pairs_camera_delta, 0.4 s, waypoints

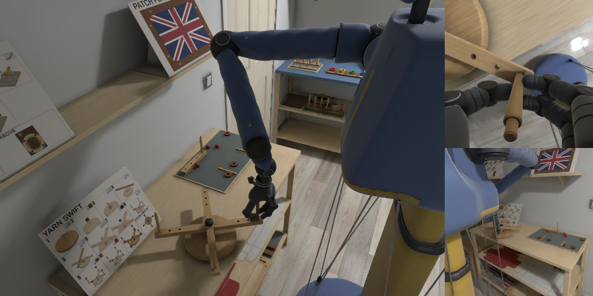R 149 277 1333, -2 80 60, 88 -27 40, 3, tips 0 -15 159, 15 13 160, -15 9 159. Base. Camera 1112, -4 -82 -58

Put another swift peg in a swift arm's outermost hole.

position x=+0 y=+0 z=+0 grip=+8 thumb thumb_x=+0 thumb_y=-5 thumb_z=+0 index index_x=+0 index_y=+5 index_z=+0 middle middle_x=+0 middle_y=+5 middle_z=+0 | base forward=+0 left=+1 turn_left=+0.0
